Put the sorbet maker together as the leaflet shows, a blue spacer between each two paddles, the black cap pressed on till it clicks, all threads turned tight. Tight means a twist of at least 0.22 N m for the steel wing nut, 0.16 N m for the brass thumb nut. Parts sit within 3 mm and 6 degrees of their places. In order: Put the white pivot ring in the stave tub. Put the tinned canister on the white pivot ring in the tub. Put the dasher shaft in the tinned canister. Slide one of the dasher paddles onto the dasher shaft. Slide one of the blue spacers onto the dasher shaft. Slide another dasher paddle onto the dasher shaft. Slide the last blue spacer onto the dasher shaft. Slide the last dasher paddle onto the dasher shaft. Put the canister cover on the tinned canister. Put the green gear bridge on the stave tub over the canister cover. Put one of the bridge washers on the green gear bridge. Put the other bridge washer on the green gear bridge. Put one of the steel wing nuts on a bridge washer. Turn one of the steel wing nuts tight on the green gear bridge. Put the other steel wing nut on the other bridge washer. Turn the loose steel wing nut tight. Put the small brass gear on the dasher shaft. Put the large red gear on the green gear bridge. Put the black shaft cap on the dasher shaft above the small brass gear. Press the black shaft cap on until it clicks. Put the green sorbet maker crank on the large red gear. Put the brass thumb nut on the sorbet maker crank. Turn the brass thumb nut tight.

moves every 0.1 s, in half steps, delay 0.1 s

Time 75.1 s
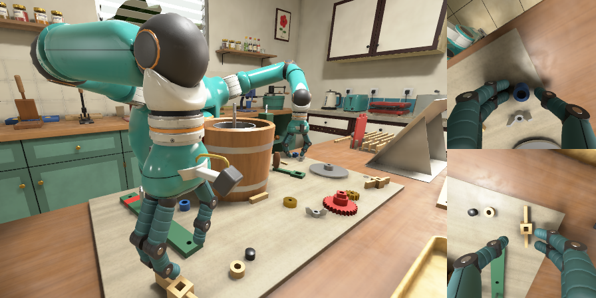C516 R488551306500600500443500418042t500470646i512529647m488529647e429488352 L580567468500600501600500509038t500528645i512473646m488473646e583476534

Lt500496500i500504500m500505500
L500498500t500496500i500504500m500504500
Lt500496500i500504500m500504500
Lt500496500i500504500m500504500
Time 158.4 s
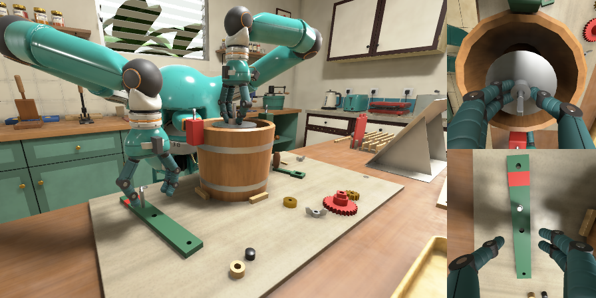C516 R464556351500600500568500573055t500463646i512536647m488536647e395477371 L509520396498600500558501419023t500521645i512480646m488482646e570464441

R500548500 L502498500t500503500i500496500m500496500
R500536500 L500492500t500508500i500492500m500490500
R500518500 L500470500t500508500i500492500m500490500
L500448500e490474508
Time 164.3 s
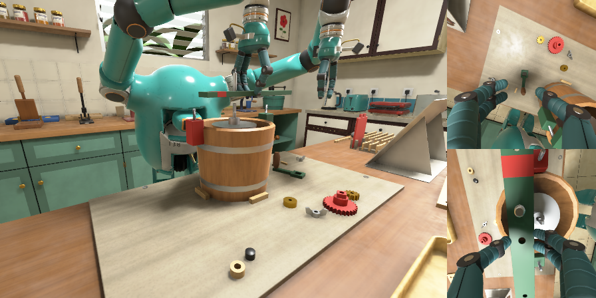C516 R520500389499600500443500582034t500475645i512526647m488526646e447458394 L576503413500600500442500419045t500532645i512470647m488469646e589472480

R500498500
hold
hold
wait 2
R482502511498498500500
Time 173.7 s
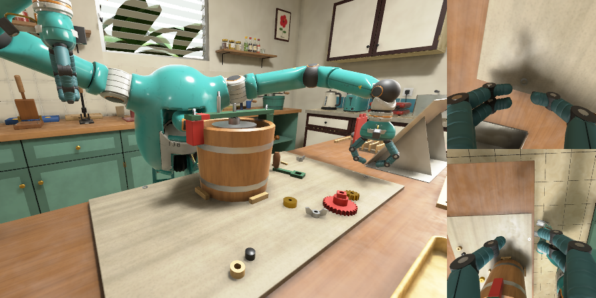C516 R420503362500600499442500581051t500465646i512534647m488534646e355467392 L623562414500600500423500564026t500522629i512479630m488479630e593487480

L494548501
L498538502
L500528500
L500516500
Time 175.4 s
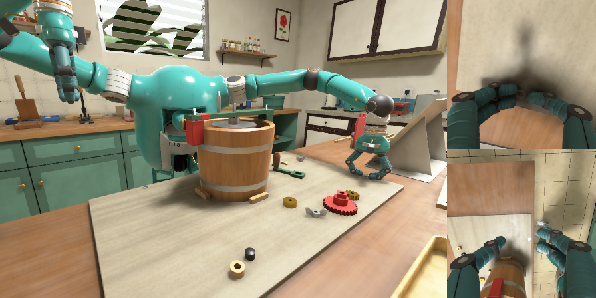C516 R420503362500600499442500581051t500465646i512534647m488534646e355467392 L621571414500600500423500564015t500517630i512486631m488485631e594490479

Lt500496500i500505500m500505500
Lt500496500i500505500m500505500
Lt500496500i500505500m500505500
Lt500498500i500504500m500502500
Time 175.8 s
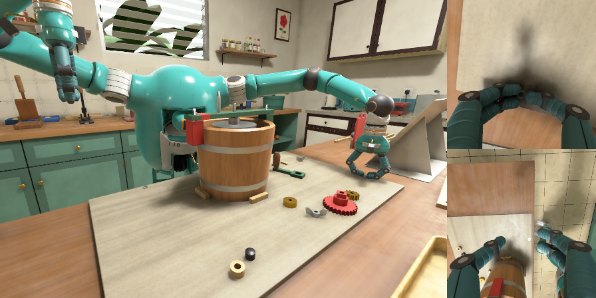C516 R420503362500600499442500581051t500465646i512534647m488534646e355467392 L621571414500600500423500564006t500514630i512492631m488491631e594490479

Lt500499499i500501499m500502499
Lt500497498i500502498m500503498
hold
L500502500t500495498i500503498m500504498
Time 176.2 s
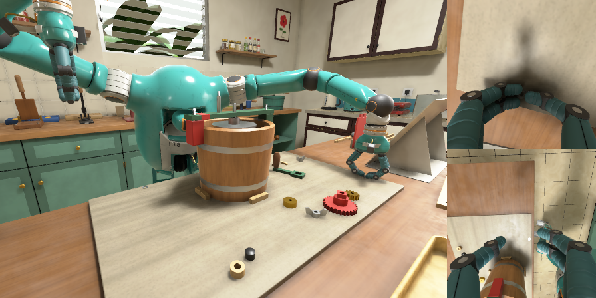C516 R420503362500600499442500581051t500465646i512534647m488534646e355467392 L621571414500600500423500564005t500514630i512493631m488491631e594490479

Lt500496498
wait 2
Rt500497501i500503501m500503501
Rt500488503i500512503m500512503
Rt500475503i500523503m500526503
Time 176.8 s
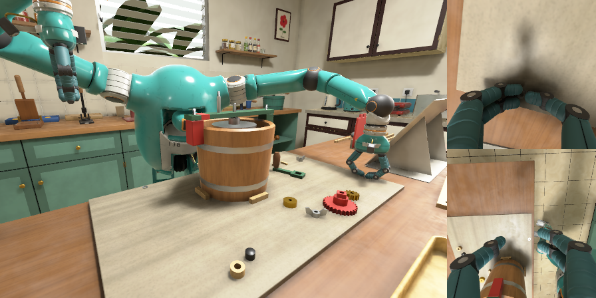C516 R420503362500600499442500581053t500464646i512535647m488534646e355467392 L621571414500600500423500564004t500513630i512493631m488491631e594490479

Rt500466500i500533500m500529501
Rt500472497i500525498m500527497
Rt500485497i500517497m500517497
Rt500494498
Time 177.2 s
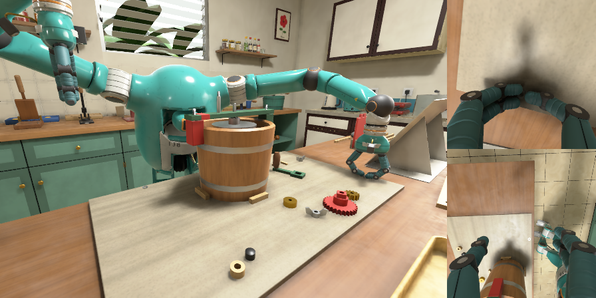C516 R420503362500600499442500581117t500431648i512566649m488565649e355467392 L621571414500600500423500564004t500513630i512493631m488491631e594490479

Rt500497499
Rt500499499i500502499
R505514507502488500500t500508499i500493499m500492500 L500496500
R514536519502470500500t500512500i500489500m500488500 L500482500
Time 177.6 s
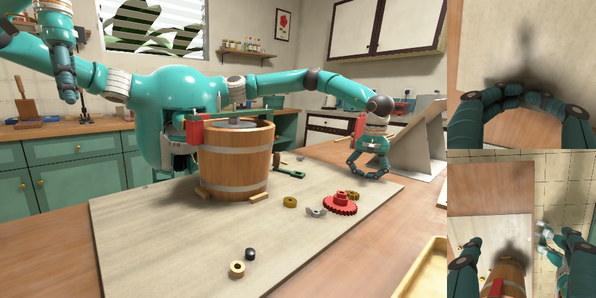C516 R420503362500600499442500581126t500425646i512573647m488574647e355467392 L621571414500600500423500564004t500513630i512493631m488491631e594490479

R525558529500454498500t500511499i500489499m500489499 L498458500500498500500
R529572538500442498500t500509499i500490499m500490499 L492432500500496500500
R530578543502436498500t500507500i500489500m500489500 L471422502500488500500
R532578543502436498500t500506500i500488500m500488500 L440422502500476500500
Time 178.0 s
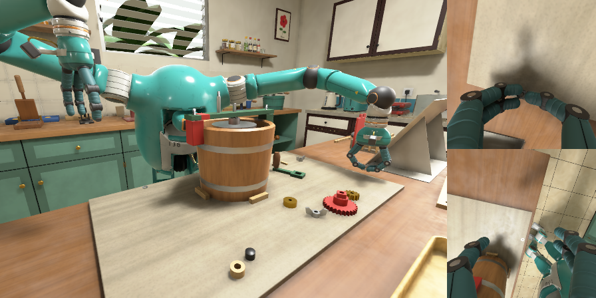C516 R425514368500600500419500559104t500439645i512560647m488560647e355470390 L621563414500600500422500563004t500514630i512493631m488491631e593487481

R532578541500436498500t500505500i500488500m500488500 L420430504500466502500
R532580541500436500500t500506500i500488496m500488496e521518478 L409434506502460502500
R532578543502436500500t500507500i500488491m500488491e528516475 L407438506502460502500
R532578543502434498500t500509500i500486485m500487485e530522473 L407440506500460500500
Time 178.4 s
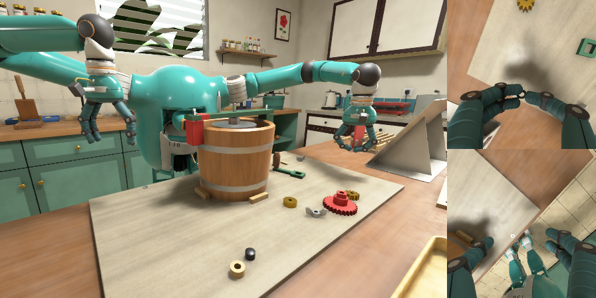C516 R432531377500600500401500515082t500446646i512545646m488545646e358475386 L605547415500600500410500543004t500514630i512493631m488491631e593482488

R532578541500436498500t500509497i500489488m500489488e533530470 L407442506500460502500
R532580541500436498500t500509493i500490493m500490493e539534467 L405442505502458502500
R529572538500440498500t500509490i500490498m500490498 L405442505502460502500i500502500
R526562534500448498500t500513487i500494499m500494499 L405442503502460502500
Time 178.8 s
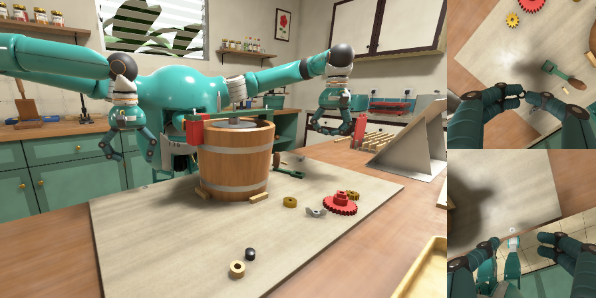C516 R440549386500600500406500466055t500457643i512529631m488530631e366481379 L585534416501600499401501514004t500514630i512494630m488491631e592479490

R518544524502464498500t500511490i500494499m500494499 L405442505502458502500
R508520510500484500500t500509495i500497500 L405442505502458502500e494478470
R502504502t500506498i500498500 L405442505502460502500e493478464
Rt500505500m500499500 L405442505500460502500e489478453
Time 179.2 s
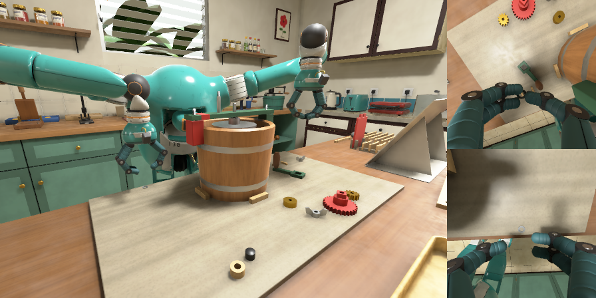C516 R444558392500600500419500441034t500471630i512522630m488522630e372486375 L564522417501600500401500484004t500513630i512494631m488491631e591475486

Rt500504500 L405444505502458502500e488476449
Rt500505499i500498499m500499499 L405446505502458502500
Rt500503500i500499500m500500501 L413462505502462502500
Rt500501500i500499500m500499500 L432486505500470500500
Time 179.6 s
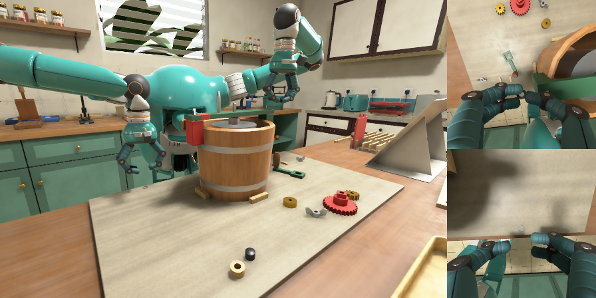C516 R444558392500600500419500442027t500477629i512521630m488521630e372486375 L544509418500600500411500455004t500513630i512494631m488491631e588470475

Ri500501500m500500501 L456500503500480500500
hold
L496500499
hold
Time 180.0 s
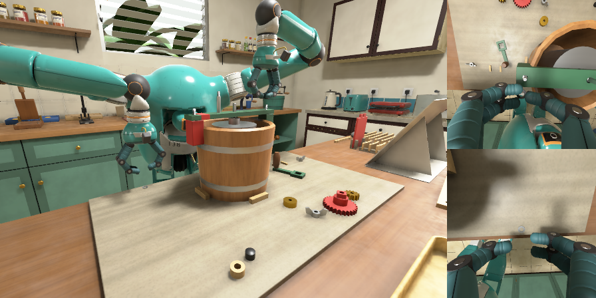C516 R444558392500600500419500442026t500478629i512521630m488521631e372486375 L533507419501600500419501442004t500513630i512494631m488491631e586467469

hold
hold
L504504493
L505508487
L505512485502500502500
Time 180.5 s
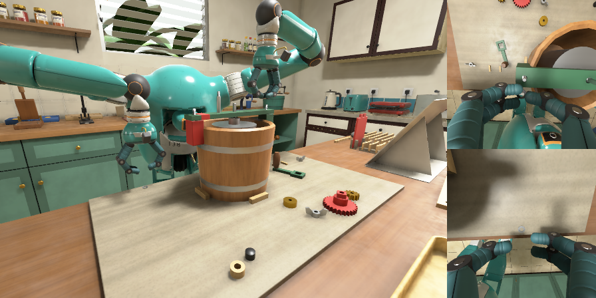C516 R444558392500600500419500442026t500478629i512521630m488521631e372486375 L534508418500600500419500442004t500513630i512494631m488491631e586467468

L505510485
L502506488500500500500
L501504494
L500508498
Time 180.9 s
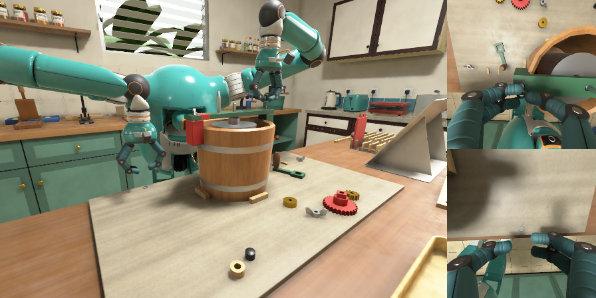C516 R444558392500600500419500442026t500478629i512521630m488521631e372486375 L534510415500600501419500442004t500513630i512494631m488491631e586468466

L500510500
L500512500
L500512500
L500512500
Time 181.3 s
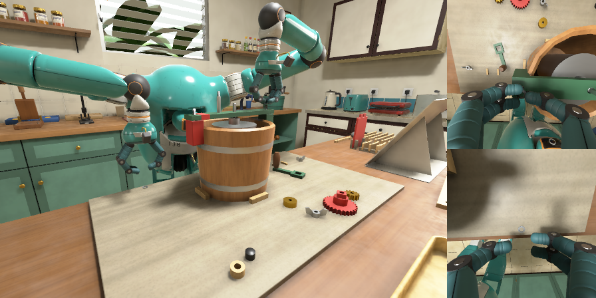C516 R444558392500600500419500442026t500478629i512521630m488521631e372486375 L534512415500600500419500442004t500513630i512494631m488491631e586469466

L500512500
hold
L500510500i500501500
hold
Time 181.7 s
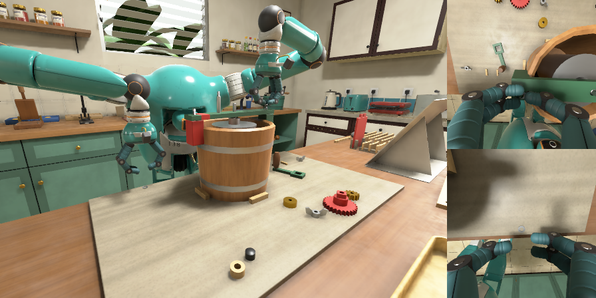C516 R444558392500600500419500442026t500478629i512521630m488521631e372486375 L534513415500600500419500442003t500513629i512495629m488492631e586470467

hold
L502506498
hold
hold
